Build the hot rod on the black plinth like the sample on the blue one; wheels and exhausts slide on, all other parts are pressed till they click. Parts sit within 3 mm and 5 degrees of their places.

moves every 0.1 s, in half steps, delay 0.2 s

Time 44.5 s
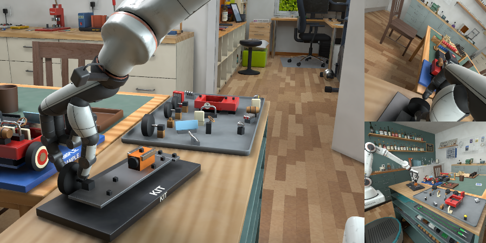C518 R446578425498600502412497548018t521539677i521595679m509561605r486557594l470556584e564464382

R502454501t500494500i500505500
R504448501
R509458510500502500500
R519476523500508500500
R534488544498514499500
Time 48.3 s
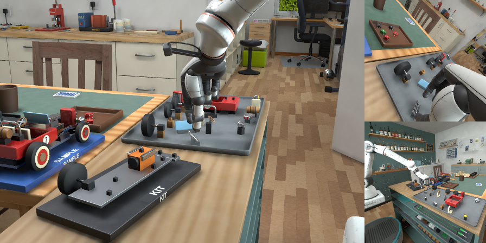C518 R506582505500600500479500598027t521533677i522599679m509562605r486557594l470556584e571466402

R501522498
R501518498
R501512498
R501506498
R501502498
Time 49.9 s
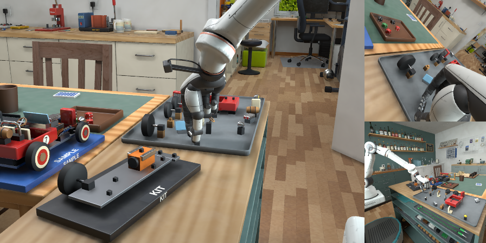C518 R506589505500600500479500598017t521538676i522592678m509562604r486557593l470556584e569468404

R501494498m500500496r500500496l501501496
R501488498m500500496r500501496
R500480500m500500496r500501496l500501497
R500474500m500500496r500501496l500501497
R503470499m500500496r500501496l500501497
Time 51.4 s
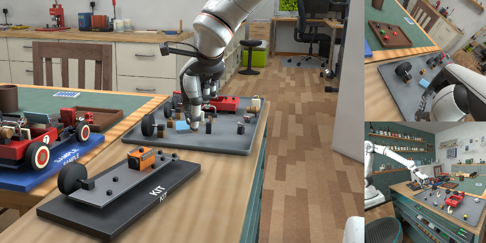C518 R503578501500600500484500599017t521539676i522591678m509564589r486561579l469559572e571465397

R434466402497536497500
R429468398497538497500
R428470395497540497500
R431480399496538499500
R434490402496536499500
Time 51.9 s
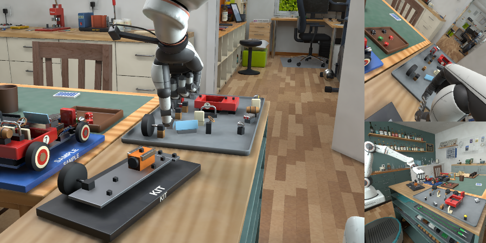C518 R486568477501600500517500599017t521539676i522591678m509564589r486561579l469559572e564465390

R445502417494532498500
R455510435494524498500
R470516458496516499500
R483518474498510499500
R496516490
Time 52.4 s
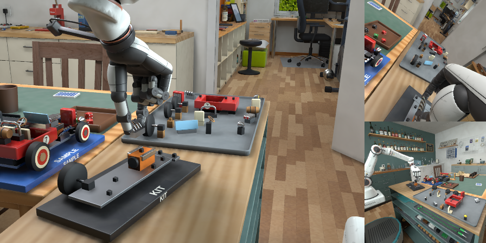C518 R470567455502600498545501589017t522539676i522591678m509564589r486561579l469559572e550471388

R500512496
R503506499
hold
hold
hold
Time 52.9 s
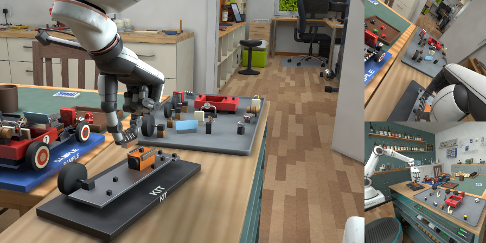C518 R469571453502600498548501588017t521539676i522591678m509564589r486561579l469559572e548472388

hold
R502504501
R501510503497500501500
R502528501
R500538500
R503532499
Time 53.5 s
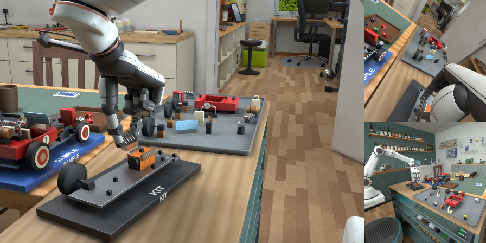C518 R469574453502600496547503588017t522539676i522591678m509564589r486561579l469559572e548473389

R502516501502500501500
R502508501
R500508500
R503508499
R503506499
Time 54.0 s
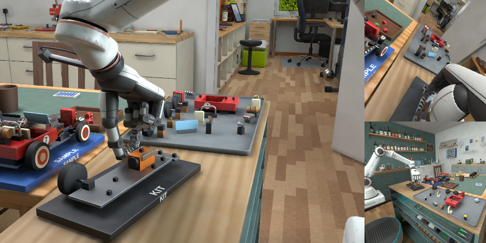C518 R469579453502600497548502588017t521539676i522591678m509564589r486561579l469559572e546474390

hold
hold
Rt501510498i501490498
Rt500503499i500497499
Rt500499500i500501500
Rt500499500i500501500
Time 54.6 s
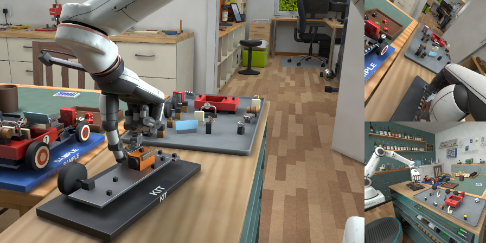C518 R469580453502600497547502588017t521539676i522592678m509564589r486561579l469559572e546474390

Rt500498500i500502500
Rt500498500i500502500
Rt500494500i500507500m500499503r500499502l500499502
Ri500507500m500499508r500500505
Rt500497500m500497510r500499506l501497507
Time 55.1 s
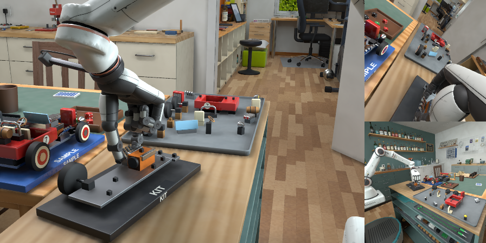C518 R469581453502600497547502588021t521536676i522595678m509564589r486561579l469559572e546474390

Rt500499500m500498510r500495507l501499504
Rm499500508r500496506l501498508
Rm500500503r500498506
R502496501m500501503r500501505l501499505
R502484501r500500503
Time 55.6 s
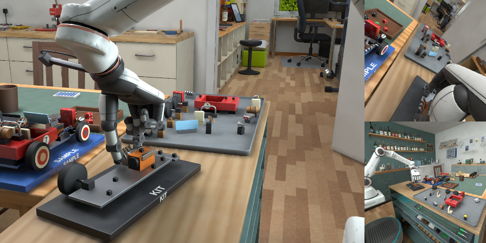C518 R469581453502600497547502588028t521532676i522601678m509561603r486557590l469556582e546474390

R502470501t500497500i499503500m500501503r500500502
R503460499t500491500i499508500l500500501
R503458497t501487500i500512500
R509468495t500490500
R517484490502500501500
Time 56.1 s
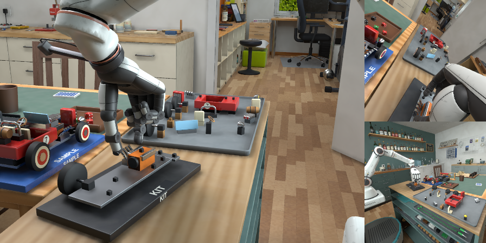C518 R469574453501600497548502588037t521526676i521607678m509562606r486557594l470555584e547473389

R529494481504502501500
R536498476504502501500
R530504480504500501500
R518506488502500501500
R509504493
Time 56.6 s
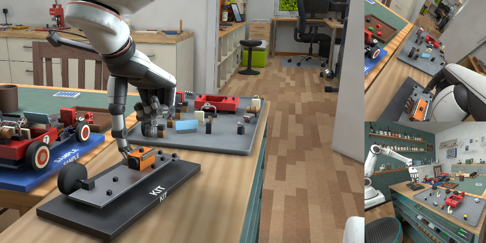C518 R475571448500600500548500588048t521519676i522614678m509562606r486557594l469556585e555468385

hold
R502498501
hold
hold
hold
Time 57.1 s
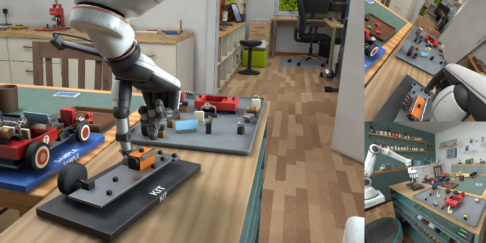C518 R476572447500600500548500588048t521519676i522614678m509562606r486557594l469556585e556468385

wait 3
R504510501
R503520499
R503528499
R503528499
R502526501
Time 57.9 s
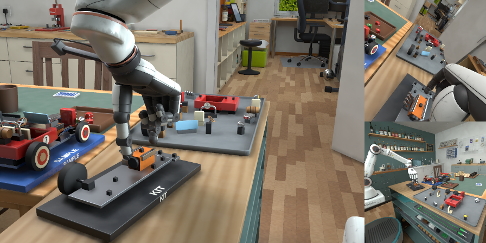C518 R476576447500600500548500588048t521519676i522614678m509562606r486557594l469556585e554469385

R502520501
R503512499
R503506499
hold
R502500501
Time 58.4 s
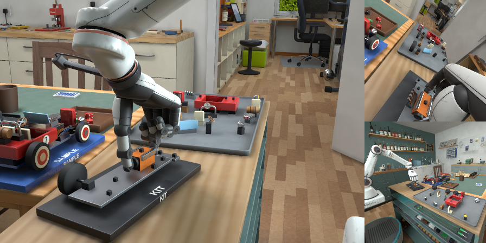C518 R477581447500600500548500588048t521519676i522614678m509562606r486557594l469556585e552470386

Rt501505500i500497500
Rt501507500i500495500
Rt500507500
Ri500495500
Rt500499500i500495500
Rt500498500i500495500
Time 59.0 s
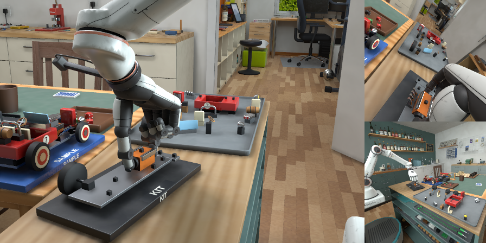C518 R477581447500600500548500588040t522524676i522609678m509562606r486557594l469556585e552470386

Ri500495500
Rt500509499i500492498m500500499
Rt502530494i503472493m500500496r500501497l501500497
Rt504548486i506455484m500499495r500500496l501501496
R501496498t505553483i508450481m500500495r500500496
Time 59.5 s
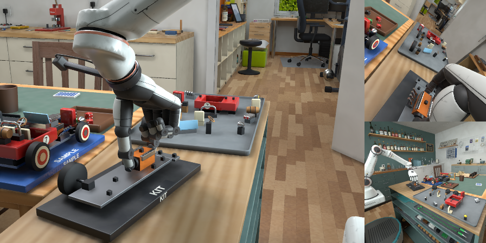C518 R477581448500600500548500588037t522525676i521604678m509562605r486557594l469556585e552470386

R503492499t505554482i508448480m500500495r500500496l501501496
R503486499m500500496r500500496
R503482499m500500496r500500496l501501497
R502478501m500500496r500501496l500501497
R502476501m500500496r500501496l500501497
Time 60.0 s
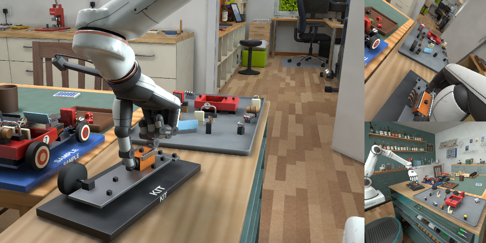C518 R477581447500600500548500588033t522528676i521604678m509562597r486557586l470557578e552470386

R501476503m500500496r499501496l500501497
R499478502m500501496r499501496l500501497
R500478500
R502470501m500502498r500502498l500501498
R502474501497500503500
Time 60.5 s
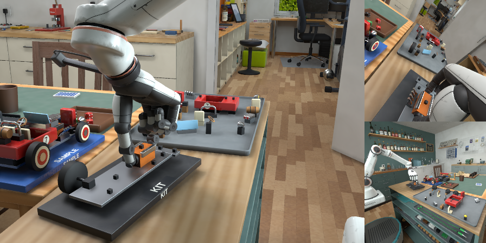C518 R477579447501600501548499588034t522527677i521603678m509563590r486559581l469559573e553469385

hold
Ri508448480r499502499
R503504499
R503492499
R503482499
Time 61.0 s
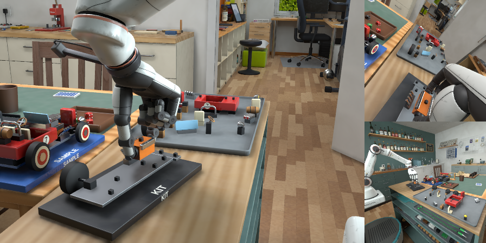C518 R476576448500600500548500588035t521528676i521603677m509564589r485561579l469560572e554468385

R504480500500494500500
R504484500500488500500
R503494499500476500500
R502494501500462500500
R502488501499452502500
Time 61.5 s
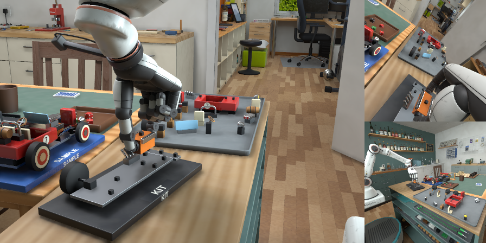C518 R476572447500600500539500592035t521528676i520603677m509564589r485561579l469560572e558466384

R504482501499446502500
R504488501499444502500
R503492499499444502500
R503496499499446502500
R502496501499446502500
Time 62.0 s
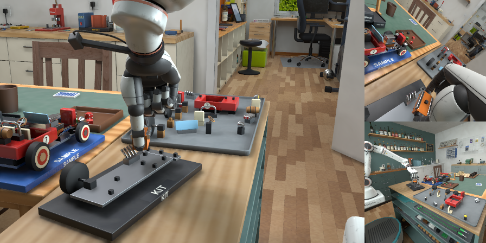C518 R477570448501600499490502599035t521528676i520603677m509564589r485561579l469560572e572462381

R504496501501444503500
R502496501501444503500
R503498499499450502500
R502498501497454501500
R502498501499458502500
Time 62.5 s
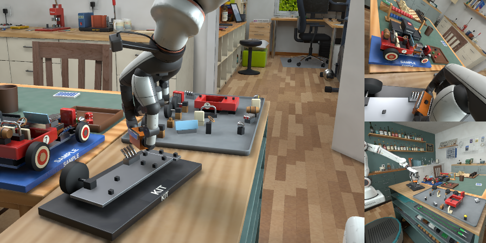C518 R477570448501600499446502584035t521528676i520603677m509564589r485561579l469560572e580460379

R502498501499464502500
R502498501499466502500
R500496500499466502500
R502498501497466501500
R502498501497466501500
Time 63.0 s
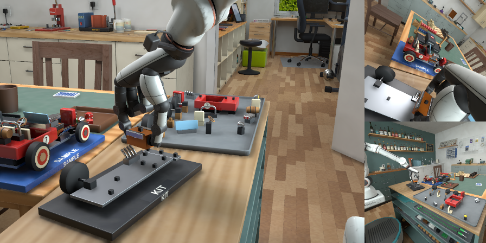C518 R477570448502600500419502559035t521528676i520603677m509564589r485561579l469560572e582460380

R500498500499466502500
R500498500499462502500
R500498500498458499500
R500498500498454499500
R500498500497448501500
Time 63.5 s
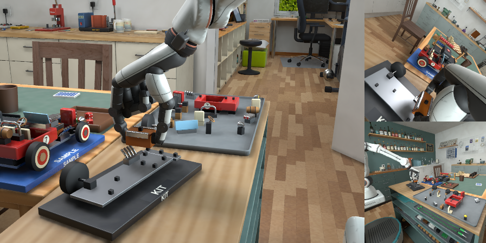C518 R477570448502600500404502528035t521528676i520603677m509564589r485561579l469560572e581460382

R502498501497446501500
R502500501498444499500
R503500499498444499500
R503500499498444499500
R502500501498444499500
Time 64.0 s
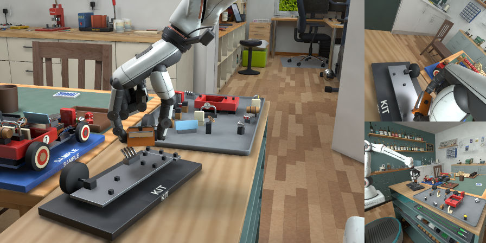C518 R477569448502600502404503473035t521528676i520603677m509564589r485561579l469560572e573464393

R502504501498444499500
R504510500498446499500
R504516500499446497500t504553481
R503522499499452497500
R503526499499458497500
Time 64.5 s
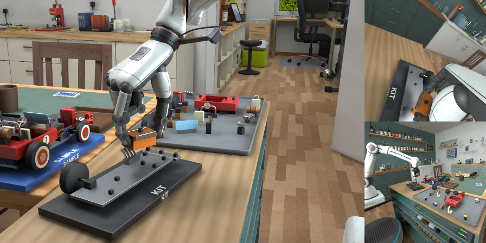C518 R477571448500600503430503428035t521528676i520603677m509564589r485561579l469560572e563470404

R503524499499470497500
R503518499499482497500
R503512499501490498500
hold
hold
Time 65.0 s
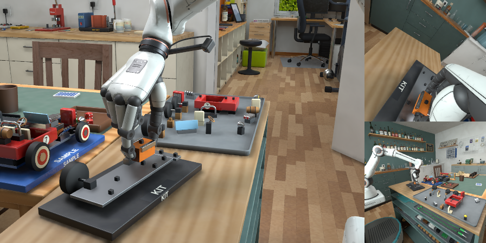C518 R477577449501600503450503413035t521528676i520604677m509564589r485561579l469560572e557475409

R501498498
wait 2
R504502501497498501500
R507506503
R507508503499498502500
R504508500
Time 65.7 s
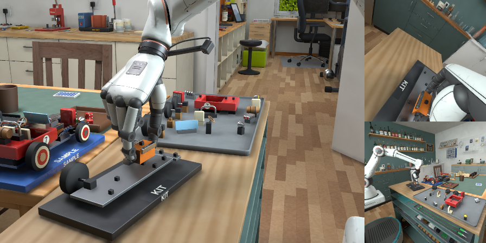C518 R478578449501600502452502412035t521528676i520604677m509564589r485561579l469560572e556476410

R503508499
R500508500
hold
hold
hold
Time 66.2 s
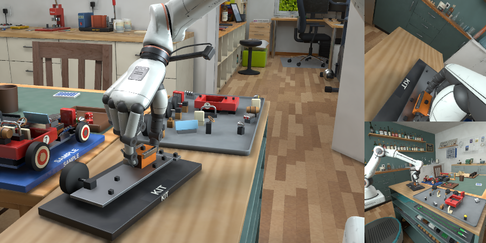C518 R478581449500600502452502412035t521528676i520604677m509564589r485561579l469560572e556476410

R503498499
Rt504550483i508450481
R503502499t504547485i508453484
R503506499t504544487i505456485
R506512496t505542488i500458486
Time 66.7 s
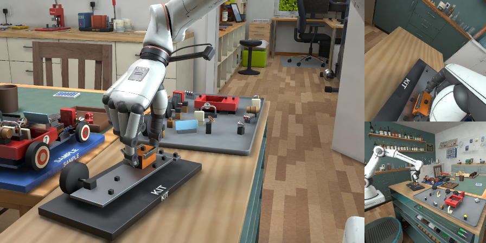C518 R477581449500600503452502412034t519528676i527604678m509564589r485561579l469560572e556476410

R506520496t505541489i500459487
R503522499t506540489i505460488
R500530500i507462489
R500534500
R503538499t504539490
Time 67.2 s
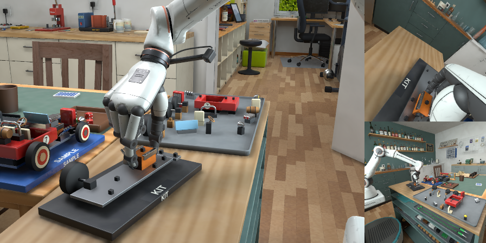C518 R478582449499600503452502412035t520527676i521603677m509564589r485561579l469560572e555477411

Ri504463489
R505538498t504539490
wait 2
R504526500
R504514500
R504504500
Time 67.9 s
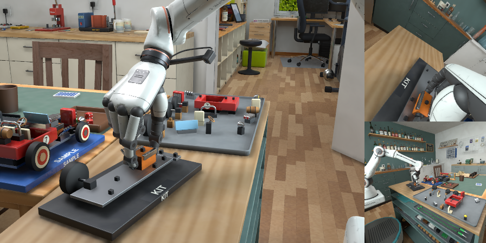C518 R478582449499600503452502412035t520526676i522602677m509564589r485561579l469560572e555477411

R504496500
R503494499
R503492499
hold
hold
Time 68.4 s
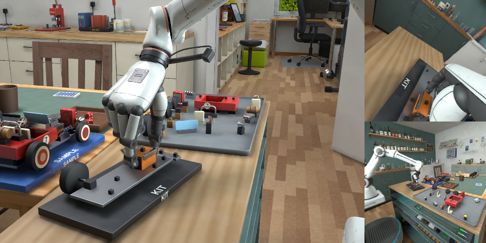C518 R478582449500600502452502412036t520526676i522603677m509564589r485561579l469560572e555477411

Rt502520497i502481497
R503492499t500499500i500499500
Ri500501500
Rt500499500i500501500
Rt500499500i500501500
Rt500498500i500502500
Rt501495500i501506500m500498506r500498505l501498504
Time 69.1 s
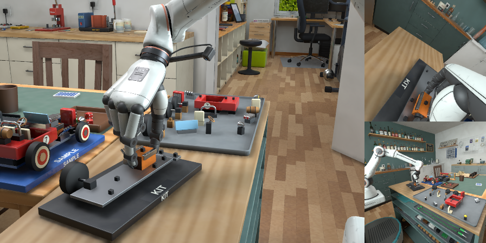C518 R478581449500600502452502412040t520524676i521606678m509564589r485561579l469560572e556476410

Rt501497500i500506500m500499508l500498504
R503498499t501499500i500503500m500500508r500497510l501497508
Rm499500509r500499506l500499505
Rt500501500m499499507r500500505l500500504
Rt500501500m500499506r500500503l501500502
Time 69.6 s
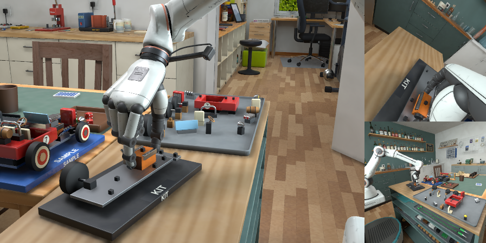C518 R478581449500600503452502412045t521520676i521611678m509563598r486558587l469557579e556476410

Rr500500503l501500502
Rr500500503l501500502
R503492499r500499502l501500502
R503478499
R500460500t500506500i500495500r500499501l501499502
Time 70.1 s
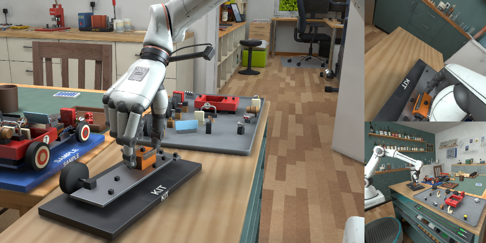C518 R478580449500600503452502412044t521521676i521611678m509562605r486558593l469557583e556476410

R500446500t500512500i500489500
R501446503498502499500t500512500i500488500
R501456513498508499500t500501500i500499500
R499472534500518500500t501508499i501491499m500500498r500500498l500500498
R497482555500530500500t500501500i500498500m499500500r500501500l501500500
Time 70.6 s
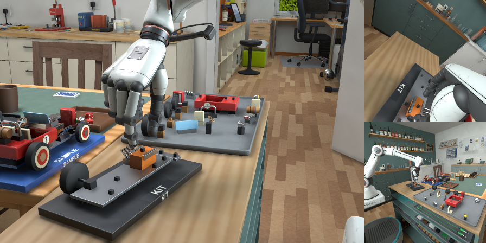C518 R478568450500600502450502413028t521532676i522601678m509562605r486557594l470556585e558474408

R497492572498540499500t500503500i500496500m500500501r500500501l500500501
R496496589500548500500t500504499i500495499m500500501r500500501l500500501
R496496595501550503500t501519496i502481495m500500497r500500496l500500497
R496496595501552503500t500501500i500499500m499500500r500500499l501500500
R496498595502552501500t501510498i501490498m500500498r500500498l501500498
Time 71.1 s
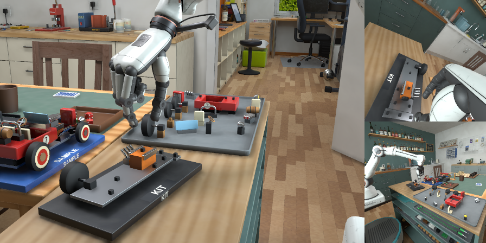C518 R477566471501600501421501438014t522541675i523591676m509562604r486557593l470556584e560477415

R494500595504552501500t499490503i498511503m500500502r500500502l500500502
R493500597503552503500m500500502l500500501
R496500595503552503500t499491502
R495502597504552501500
R494502595504552501500
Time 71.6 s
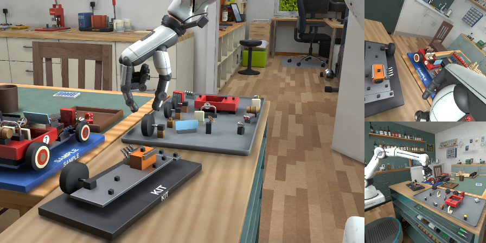C518 R475566497502600499402501483020t521537677i522596678m509562606r486557594l470555584e560482423

R494504584506546502500
R498504570506538502500
R498504549504528501500
R499504530504518501500
R498502514504508501500
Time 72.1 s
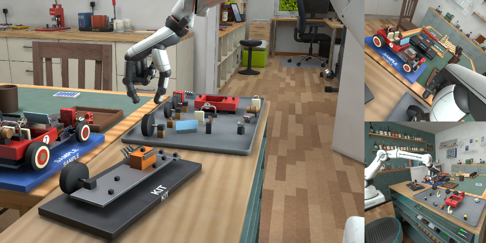C518 R474567518501600498402501522021t521536677i522596678m509562606r486557594l470555584e559488429

R500500504
hold
hold
hold
hold
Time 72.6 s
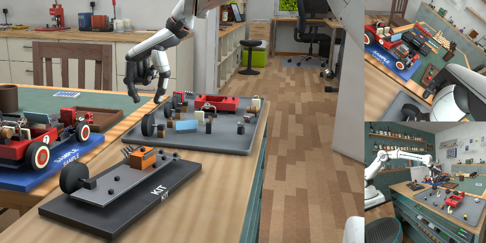C518 R474568520500600499403500525021t521536677i522596678m509562606r486557594l470555584e559488429

hold
R500496496
hold
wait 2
R503510499502502501500
R503522497
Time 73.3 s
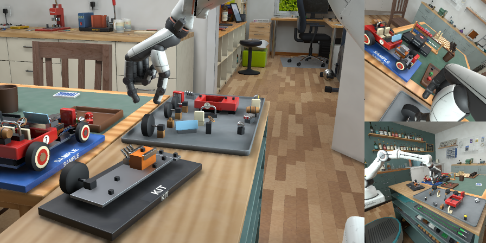C518 R473568520500600500403500525021t521536677i522596678m509562606r486557594l470555584e559488429

R501530496
R501530498
R501532498
R501530498
R501524496
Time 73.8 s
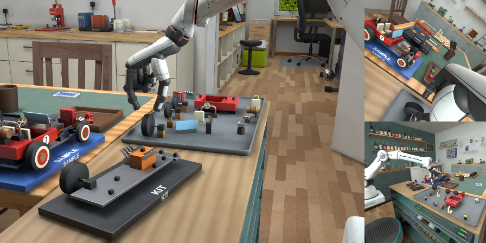C518 R474574520500600500403500526021t521536677i522596678m509562606r486557594l470555584e559488429

R503518497
R501512498
R501508498
hold
hold
